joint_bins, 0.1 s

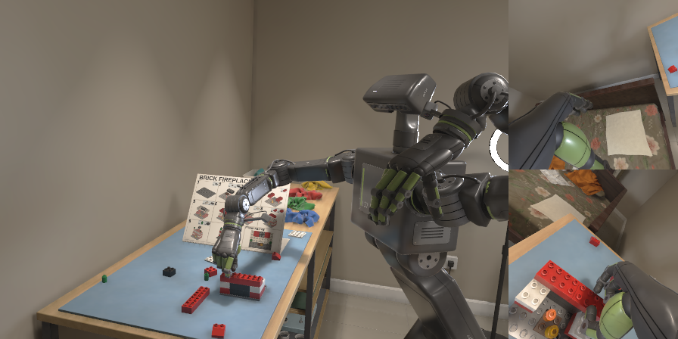R joints 71 55 -89 101 89 -43 -21, 470 -169 870, 0 -1 -100, 45 89 -1, 12, tips 18 29 105, 18 66 106, 6 45 63, -10 43 57, -22 41 52. L joints 59 119 -19 123 115 -81 20, 277 402 1228, 0 0 -100, -100 0 0, 96, tips 15 12 123, 21 -106 124, 4 -106 125, -13 -107 122, -28 -104 102. Torso joints 438. Base. Camera 677 973 1410, -23 -96 -18, -97 23 3

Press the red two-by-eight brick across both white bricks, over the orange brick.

130 128 129 129 126 126 135 36 128 128 128 128 129 129 128 128 130 128 128 129 128 128 129 128 128 128 128 128 128 128 255 128 128 128 128 128 128 128 128 128 128 128 128 128 128 128 128 128 128 128
